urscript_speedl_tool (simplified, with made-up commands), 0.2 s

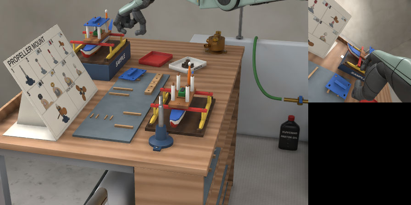R -97 613 1964, 4 100 8, -91 0 41, 22, tips 22 27 129, 22 85 131, 8 53 90, -13 48 80. Base. Camera 804, 0 42 91, 100 1 0

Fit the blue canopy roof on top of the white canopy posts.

speedl(in_tool([0.010, -0.001, 0.117, 0.00, 0.00, 0.00]), a=5)
rq_move(205)
set_thumb([0.000, 0.000, 0.000])
set_index([0.000, 0.000, 0.000])
set_middle([0.000, 0.000, 0.000])
set_ring([0.000, 0.000, 0.000])
set_base([0.000, 0.000, 0.00])
